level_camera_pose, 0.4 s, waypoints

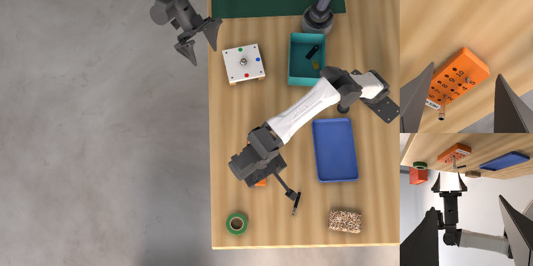R -83 1430 786, 51 55 -66, 73 14 67, 75. L 84 1561 445, -6 100 7, -87 -2 -49, 75. Camera 1627, -6 93 36, 100 7 0
R479857446551555434573514567075 L521890361494600507413498451075

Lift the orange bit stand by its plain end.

R479857447551555434573514567075 L516892360496600508404499473075
